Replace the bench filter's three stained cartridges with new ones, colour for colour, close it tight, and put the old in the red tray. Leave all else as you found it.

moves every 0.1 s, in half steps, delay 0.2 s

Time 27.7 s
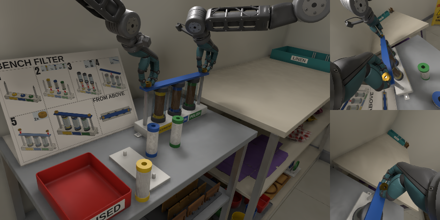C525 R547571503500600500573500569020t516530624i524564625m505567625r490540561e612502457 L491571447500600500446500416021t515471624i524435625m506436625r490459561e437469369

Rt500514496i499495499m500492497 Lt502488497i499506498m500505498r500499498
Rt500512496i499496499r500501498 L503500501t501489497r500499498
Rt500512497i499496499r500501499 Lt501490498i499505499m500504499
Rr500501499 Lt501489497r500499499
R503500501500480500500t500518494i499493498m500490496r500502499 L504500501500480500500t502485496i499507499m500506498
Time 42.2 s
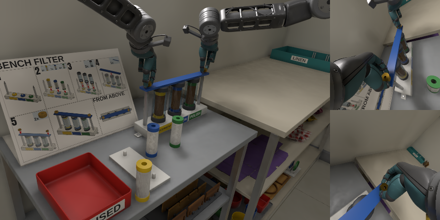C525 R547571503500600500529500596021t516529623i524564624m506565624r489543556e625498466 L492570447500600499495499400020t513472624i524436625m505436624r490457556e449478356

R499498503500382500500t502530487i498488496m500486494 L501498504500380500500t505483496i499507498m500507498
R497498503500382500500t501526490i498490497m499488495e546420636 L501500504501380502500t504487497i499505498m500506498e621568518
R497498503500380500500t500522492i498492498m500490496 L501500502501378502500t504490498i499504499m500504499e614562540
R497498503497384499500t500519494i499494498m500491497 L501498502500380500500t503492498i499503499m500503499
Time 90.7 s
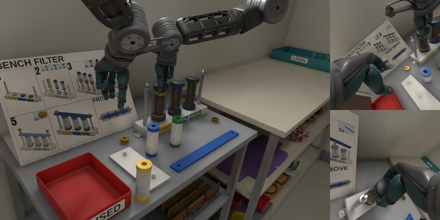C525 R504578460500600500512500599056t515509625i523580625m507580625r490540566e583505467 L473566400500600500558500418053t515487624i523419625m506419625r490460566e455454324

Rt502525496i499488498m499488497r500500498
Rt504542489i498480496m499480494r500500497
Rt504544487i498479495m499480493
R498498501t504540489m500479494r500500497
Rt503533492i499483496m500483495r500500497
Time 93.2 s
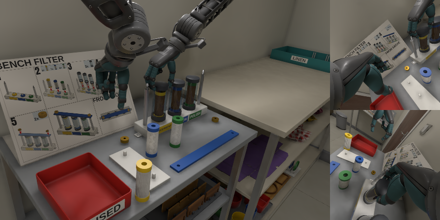C525 R503577458499600500418500443051t516512625i524578625m506578625r490542556e574478529 L473566400500600500558500418053t515487624i523419625m506419625r490460566e455454324

R496498501499522498500t499497500i500503500m500503500
R498500501499554498500t498495500i500505500m500505500e599572475
R502502499500580500500t498495499i500507500m500506500r500499504e618586456
R501502502503596501500t499498500i499505500r500499505e610584433
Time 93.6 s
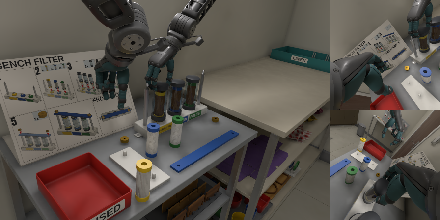C525 R502576459499600500426500433055t517510625i524580625m506580626r491542557e567473531 L473566400500600500558500418053t515487624i523419625m506419625r490460566e455454324

R499500503501608502500t499500500i499502500r500499506
R501502502501614502500r499500505e575578395
R501502502501616504500t499501500e543566389
R498500501503618503500r500500502e510554390
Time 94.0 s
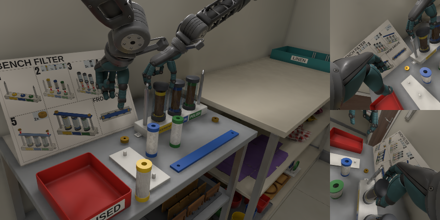C525 R503576459501600500401501488064t516506625i524586625m506585626r491540562e588490519 L473566400500600500558500418053t515487624i523419625m506419625r490460566e455454324

R500500500501618504500
R499500498501618502500e477540381
R501502497501616502500
R497500499503616501500t500502500i500497500m500496500
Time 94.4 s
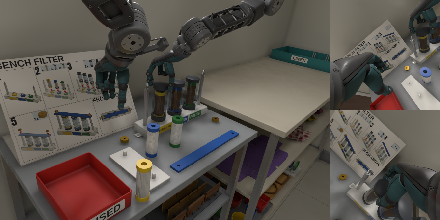C525 R503577460500600499422500563064t515507625i523586625m506586626r490540565e593501497 L473566400500600500558500418053t515487624i523419625m506419625r490460566e455454324

R501500497503602501500t500510500i500490500m500495500e451508397
R501500496502582499500t501499500i500495500m500495500
R500500500502530499500i500495500m500495500
R498500501500476500500t502508499i500497499m500496499
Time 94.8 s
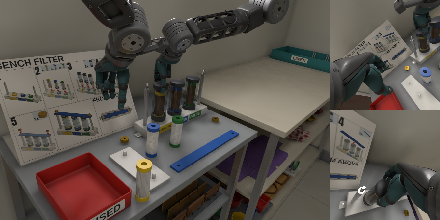C525 R503577460500600500489500599058t514509625i523582626m506582626r490540566e586505474 L473566399500600500558500418053t515487624i523419625m506419625r490460566e455454324

R501500502500428500500t502530495i499487498m500488497r500500498e536500570
R500498500499402498500t503545487i498480495m499481493r500500497
R499498503501388497500t503546486i498478495m499479493e542482617
R499498504501384497500i498477495m500478493r500500497
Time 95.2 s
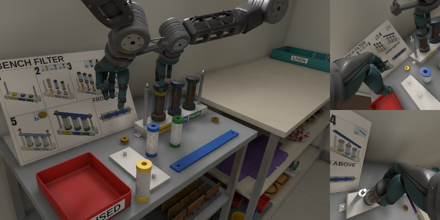C525 R503577459500600500482500598050t516512624i523577625m506578625r490540565e586505476 L473566399500600500558500418053t515487624i523419625m506419625r490460566e455454324

R499496504499384498500t501540489i498479495m500480494r500500497e521460624
R499496504499386498500t499533492i499484497m500485496
R499498504500386500500t498525495i499488498m500489497r500500497e485442618
R499498504500386500500t497518497i499492499m501493498
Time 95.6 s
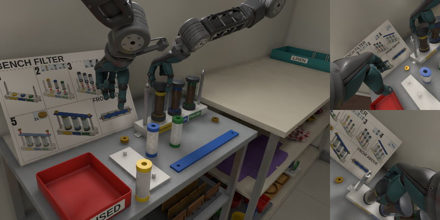C525 R503577459501600500418500557048t517513625i524576625m506576625r490540561e593500499 L473566399500600500558500418053t515487624i523419625m506419625r490460566e455454324

R498496505499388498500t496513498i499494499m501495499r500501497
R498496505499392498500t496509499i499495499m501496499
R498496505499402498500t496508500i499496500m500496500r500501499
R496496506499418498500t497512499i499493499m500494499r499502500
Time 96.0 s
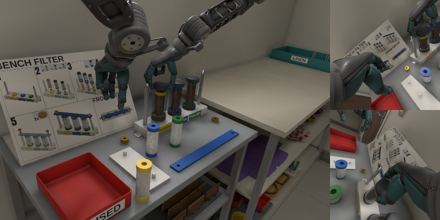C525 R503577458500600501402500481050t517512624i524577625m506578625r490541558e587488520 L473566399500600500558500418053t515487624i523419625m506419625r490460566e455454324

R494496508499444498500t499506500i500497500m500497500r500501500
R495496510499472498500t500500499i500500499m500500499r500499500
R496498506499508498500t500498500i500502500m500502500
R497498503500540500500t499495500i499503500m500504500
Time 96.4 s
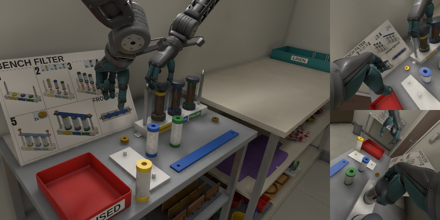C525 R503576458499600500428499431051t517511625i524577625m507578626r490543557e565472531 L473566399500600500558500418053t515487624i523419625m506419625r490460566e455454324

R502502499502570499500t499494500i499507500m500507500r500499503e617586465
R503502501502594499500t499497500r500499506e617590441
R496500501501608502500t499500500i500504500e603588419
R499500503501614504500t499502500r500500505
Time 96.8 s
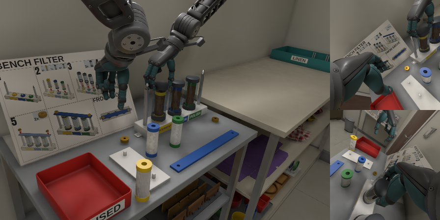C525 R503576459500600500415500448060t516507625i524582625m507583625r490541557e576479528 L473566400500600500558500418053t515487624i523419625m506419625r490460566e455454324

R500502500501616504500r500500504e556572389
R499500498501616504500e519556391
R497498499501616504500e493548392
R498500501501616504500
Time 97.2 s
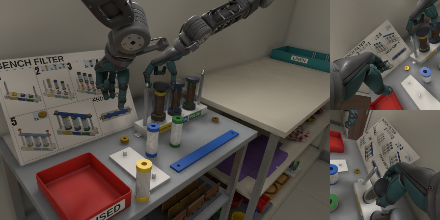C525 R503577460501600500402501522064t515507625i524586625m507586625r490540565e593495510 L473566400500600500558500418053t515487624i523419625m506419625r490460566e455454324

R499500498501618502500e471536377
R499500496503618501500
R499498496503606501500t500499500i500495500m500495500
R501500496503588501500e453502415
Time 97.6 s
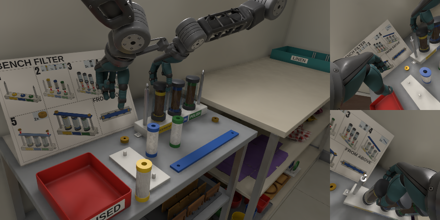C525 R503577460500600499448501586064t515507624i524586625m507586625r490540566e591504488 L473566400500600500558500418053t515487624i523419625m506419625r490460566e455454324

R501500497500562500500i500495500m500495500
R497498499500530500500i500495500m500495500
Rt501512500i499495500m500495499r500500499
R500500500t500504500i500498500m500498500r500500501
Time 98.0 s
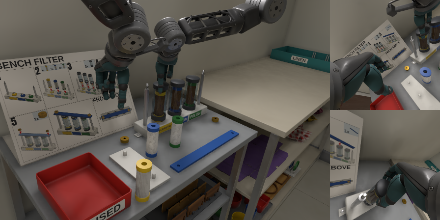C525 R503577460500600500508500600059t515507625i524581625m507581625r490540566e582505470 L473566400500600500558500418053t515487624i523419625m506419625r490460566e455454324

Rt500499500m500501500r500500501
R500500500500494500500t501518498i499490499m499490498r500500499
R498500501500464500500t503537492i498481497m499482495r500500497
R498500501500430500500t504549484i498475494m499476492
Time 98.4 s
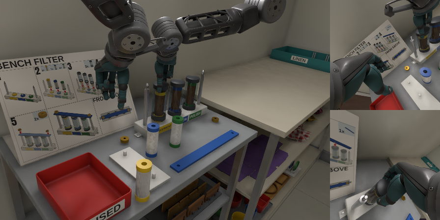C525 R503577459500600500512500599054t515510625i524578625m507579625r490540566e581505469 L473566400500600500558500418053t515487624i523419625m506419625r490460566e455454324

R499498503502402499500t504543487i498478494m500479493r500500497e545494597
R499498503501388497500t503540489i498479495r500500497
R499498503499382498500t502533492i498483496m500483495r500500497e534474626
R499498503499382498500t500525496i499487498m500487497r500500497
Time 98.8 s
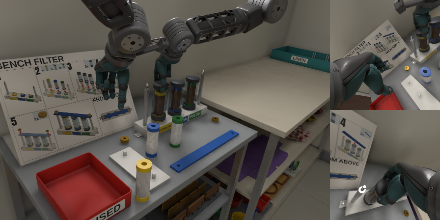C525 R503577459500600500470500596048t515513625i524576625m506577625r490540563e587505480 L473566399500600500558500418053t515487624i523419625m506419625r490460566e455454324

R499498503499382498500t499518497i499490498m500491498r500501497e508452624
R499498503499382498500t499514498i499493499m500493499r500501497
R499498504499380498500t498510499i499494499m501494499e465430616
R499498503499382498500t498509499i499495499m501495499r500501499
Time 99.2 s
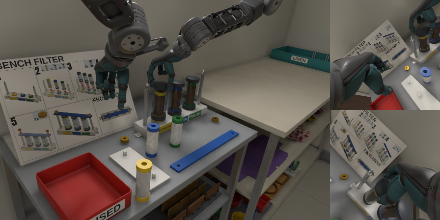C525 R503577459500600500410500543049t516512625i524576625m506576625r490541559e592498504 L473566399500600500558500418053t515487624i523419625m506419625r490460566e455454324

R499498504499390498500t498513499i499493499m500493499e403408596
R499498504499396498500t498520498i499490499m500491498r500502499e382404574
R498498507499408496500t499525496i499488498m500488497e371402550
R498496505499420496500e361400522
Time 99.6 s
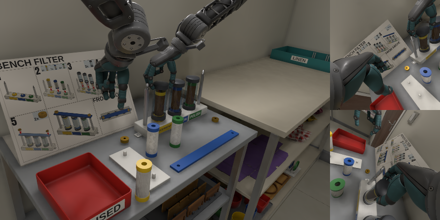C525 R503576458499600501407500464050t516511624i524576625m506577625r490542557e581484525 L473566400500600500558500418053t515487624i523419625m506419625r490460566e455454324

R495496504499432498500t500521497i498489498m500489497
R496492506500456500500t501519497i498490498
R495486510501480497500t501518498m500490498e440446494
R501480504501496497500i499491499e485474505
